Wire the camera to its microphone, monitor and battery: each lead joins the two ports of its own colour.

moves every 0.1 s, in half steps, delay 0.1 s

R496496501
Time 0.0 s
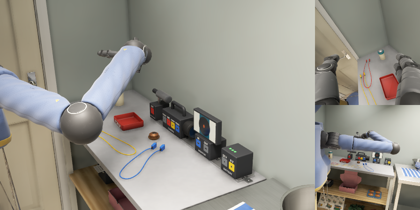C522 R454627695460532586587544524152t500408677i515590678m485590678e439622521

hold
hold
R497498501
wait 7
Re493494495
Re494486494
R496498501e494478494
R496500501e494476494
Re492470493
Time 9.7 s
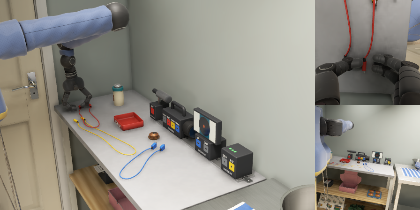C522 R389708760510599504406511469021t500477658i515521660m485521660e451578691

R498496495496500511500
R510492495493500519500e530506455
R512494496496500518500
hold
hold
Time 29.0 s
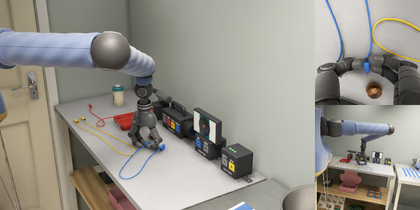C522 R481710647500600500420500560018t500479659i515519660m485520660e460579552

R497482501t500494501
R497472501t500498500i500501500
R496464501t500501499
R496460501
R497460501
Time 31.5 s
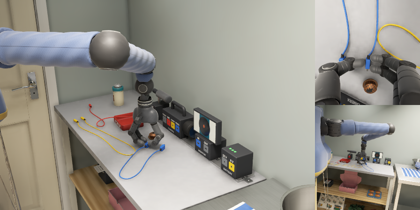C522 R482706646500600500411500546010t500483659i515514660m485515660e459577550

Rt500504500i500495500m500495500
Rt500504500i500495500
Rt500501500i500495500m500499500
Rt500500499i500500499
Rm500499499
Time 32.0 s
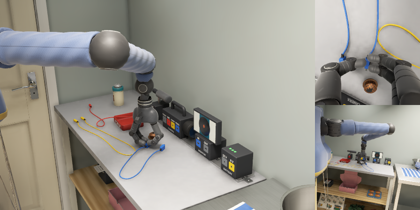C522 R482706647500600500411500546003t500485659i515508660m485513660e459577550

R496488501498500495500t500502499i500500499m500497499
R495480502494500487500i500499500
R492480504485500471500e515480535
R492486504477500456500e531474576
R492494504473500448500
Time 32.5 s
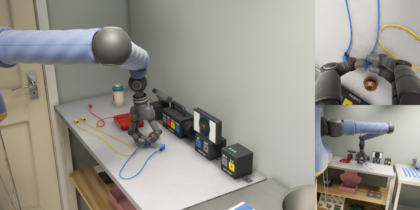C522 R481703646518598491413521545002t500485659i515508659m485513660e462574558

R492502504473500450500
R492512504481500464500
R494516504490500480500
R494510500496500494500
R492504499499500502500m500498499
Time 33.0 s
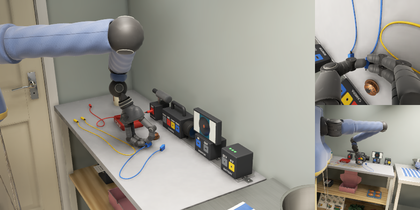C522 R481706647543588478422548541002t500486659i515508659m485513660e469573579

R490500503506502508500t500501500m500499500
R490500505508504513500t500499500i500501500m500501500
R490500505511506518500t500497500i500503500m500502500
R492500504511510523500t500496500i500504500m500504500
R496502499517512529500t500495500i500505500m500504500e475510426
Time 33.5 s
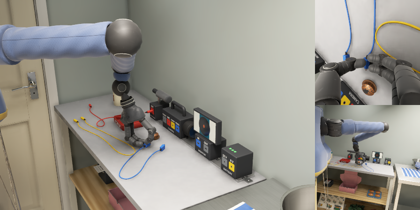C522 R479707648530594483419535547007t500483659i515510659m485515661e467574570

R501502496524514536500t500498500i500506501
R505502493528514541500
R507502492530514542500i500503500
R507506492527508539500
R506506494523502531500
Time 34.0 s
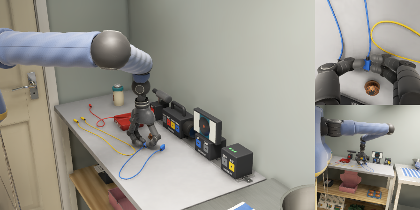C522 R480708647496600503420495559012t500482657i515516659m485518661e458579549

R503508497515500518500t500499502
R500508500t500496503i500503501m500501500
R496508501499500497500m500500499
R495508502493500491500
R495502502490500486500e511488523
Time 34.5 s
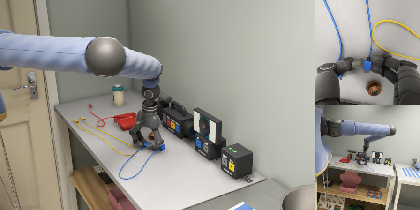C522 R480709646491599507420488559017t500479659i515518660m485520660e457581546

R493502502488500485500
R494502500489500488500
R496502501493500491500
hold
hold
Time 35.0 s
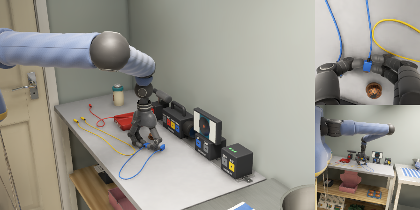C522 R480710647500600500420500559017t500479659i515519660m485519660e459579551

hold
Rt500505500i500496500m500496500
Rt500506500i500495500
Rt500501500i500495500m500501500
Ri500499500m500499500
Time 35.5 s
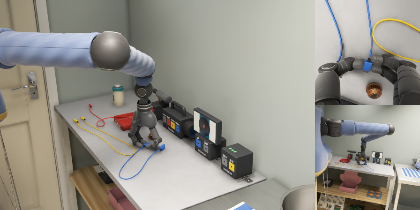C522 R480710647500600500420500559013t500482659i515516661m485519661e460578551

Rt500506496i500495497m500494497
Rt500513492i500490494m500488494
Rt500518489i500486492m500485492
hold
Rt500516491
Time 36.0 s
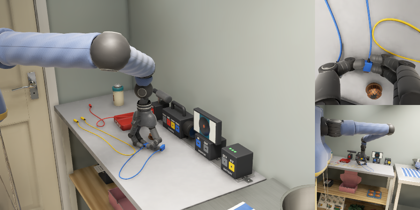C522 R480710647500600500420500559010t500483657i515514659m485518659e460579551

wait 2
Rm500485493
R498494499
R498480499
R499462502501502496500
R506442508505512485500
R516432514510522478500
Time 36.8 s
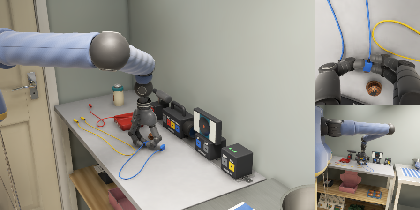C522 R481705647502600501420501561010t500483657i515514659m485518659e458577548

R538440526512534485500
R561460538512544496500e506490513
R572490544508536507500e521490543
R570510541506524513500e525498551
R553518531
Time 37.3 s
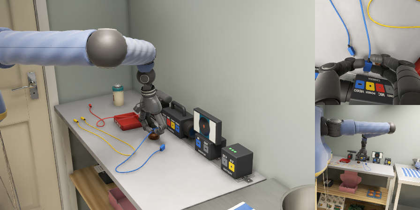C522 R495696655508599507442499581010t500483657i515514659m485518659e460575553

R532514518502504501500
R513508506
R501500503501500498500
hold
hold
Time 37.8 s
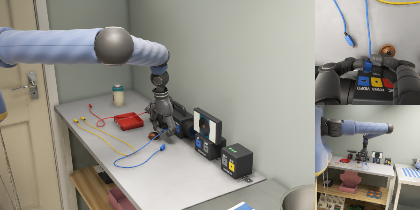C522 R501700658506599508445496583010t500483657i515514659m485518659e462576556

hold
R501496503
R505494504
R508494503
R509494503499500497500
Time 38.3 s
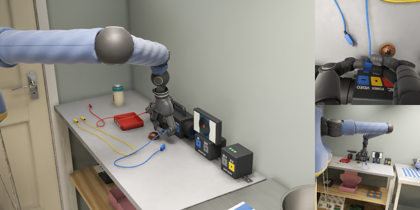C522 R502699659506599508445496583010t500483657i515514659m485518659e462576557

R509494505
R506494506
R507496505
R509496505
R509496505
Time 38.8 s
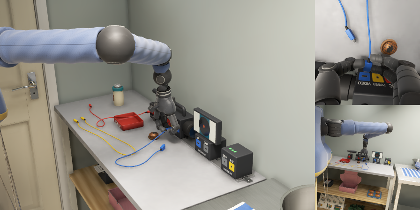C522 R505699660507599508445497583010t500483657i515514659m485518659e463575559

R507496505
R507496505
R504496506
R504496506
R504498506
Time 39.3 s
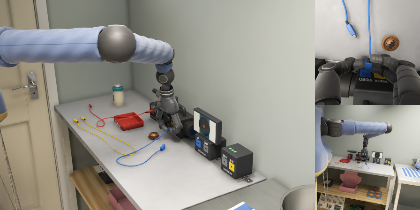C522 R508699661507599508445497583010t500483657i515514659m485518659e464575561

R507498505
R507496505
R508494507
R510496508
R497498501
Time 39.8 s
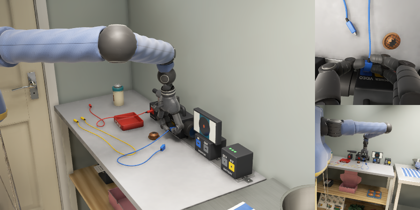C522 R509699662507599508445497583010t500483657i515514659m485518660e464576562

hold
R496496499
hold
hold
hold
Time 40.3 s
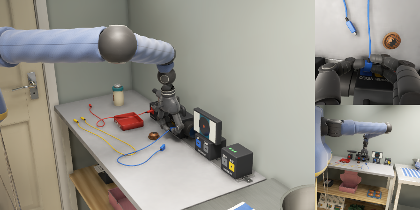C522 R509699662507599508445497583010t500484657i515514659m485518660e464576561

hold
R499496504
R502496505
R506494506
R510494508
R512496508
R513496511
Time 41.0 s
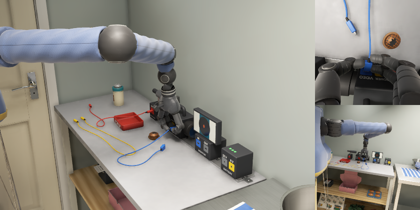C522 R509699662507599508445498583010t500484657i515514659m485518660e464576562

R517496512
R519496513
R496498501
R492494499
hold
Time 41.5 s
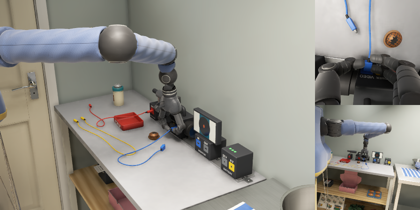C522 R510699662508599508445497583010t500483657i515514659m485518660e464576562

hold
hold
R495494502
hold
R493494502
R491494501
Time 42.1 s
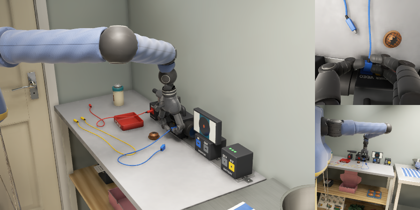C522 R510699662507599508445497583010t500483657i515514659m485518660e464576562

R490494499
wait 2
Rm500486493
R491494501t500508495i500494496m500492496
Rt500498500i500504500m500501499
Rt500492502i500510501m500506501
Rt500491502i500510501m500507501
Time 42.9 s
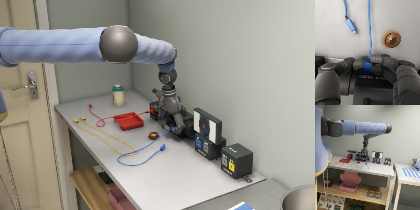C522 R510699662507599508445497583013t500481658i515516659m485519660e464576562

Rt500492502m500506501
Rt500497500i500503500m500503500
R498496499t500503500i500498500m500497500
R497480497i500497500
R493460491498498499500
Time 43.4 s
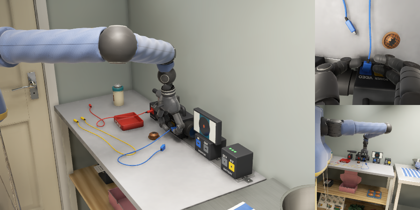C522 R509699662507599508445498583026t500475659i515523660m485523660e464576561

R480446478498492495500
R469448462498482489500
R462466444494466481500e467498429
R462486432489452477500e465504431
R467500431487446495500e472506446
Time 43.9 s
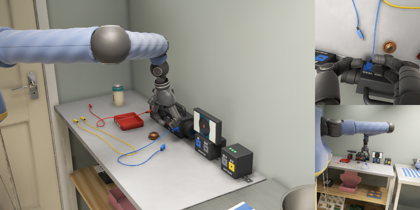C522 R503688651518598506428509568021t500477659i515521660m485521660e457574547

R473508438485448518500e488504479
R481524451486460529500
R485538463490472524500
R489538477493484514500
R491530490
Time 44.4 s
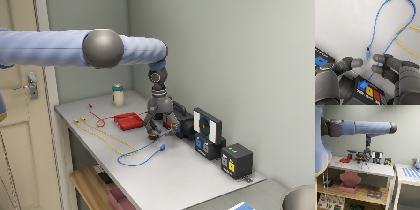C522 R498695639501600501409501541021t500477659i515521660m485521660e456575545

R494516498
hold
hold
hold
R501516504t500499499i500499499m500499499
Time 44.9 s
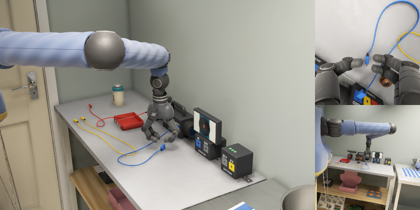C522 R497698638500600500409500540021t500477659i515521660m485521660e456576545

R502532507500502500500t500500499i500498499m500498499
R501534504t500499499i500499499m500499499
R499520502t500501500i500498500m500498500
R496512499t500500501i500501500m500501500
R496506501t500502500i500499500m500499500
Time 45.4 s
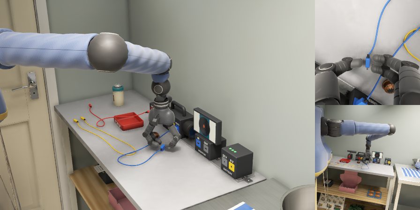C522 R498705639500600500409500541020t500477658i515520660m485519660e458579548

Rt500503500i500497500m500497500
Rt500505500i500496501m500496501
Rt500505500i500496500m500496500
Rt500504500i500495500m500495500
Rt500504500i500495500m500495500
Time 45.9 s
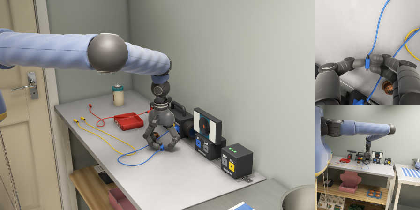C522 R498706639500600500409500541010t500483659i515516660m485515660e458579548

Rt500503500i500495500m500495500
Rt500504500i500495500m500495500
Rt500499500i500495500m500501500
Rt500500499i500498500m500499499
Rt500502498i500500499m500498498
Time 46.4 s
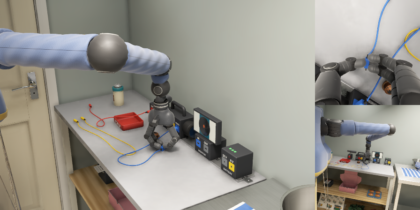C522 R498706639500600500409500541004t500484659i515509660m485512660e458579548

hold
Rm500497499
R496488501499500496500
R493478502496500488500e501488504
R488478504487500470500
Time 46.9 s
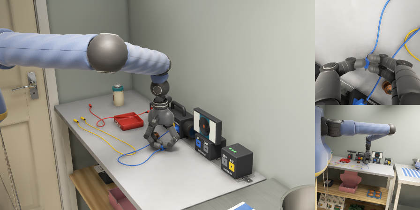C522 R498704639504600499409504541004t500485658i515510659m485512660e458578547

R485486507480500455500
R481496506476500447500
R483502507475500449500
R487512506483500464500
R492516506492500480500e520504552
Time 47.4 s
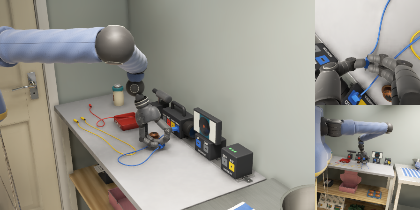C522 R496704640541589482419545537004t500485658i515510659m485512660e464576562

R494512500
R491504501499500502500
R489500502503500510500t500501499i500502500m500499499
R488500504507504515500t500498500i500505501m500503500
R490500503509506518500t500497500i500507501m500505500
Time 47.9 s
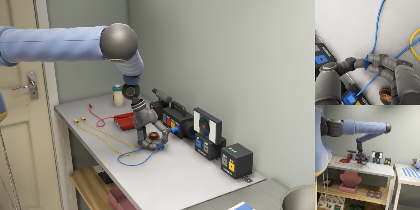C522 R494706641538591482418542539005t500484658i515511659m485512660e464576562

R493500502511510523500t500497500m500506500
R496500499515512531500
R501502496519514536500t500499500m500502500
R505502493524514540500
R506502494525514543500e477516450
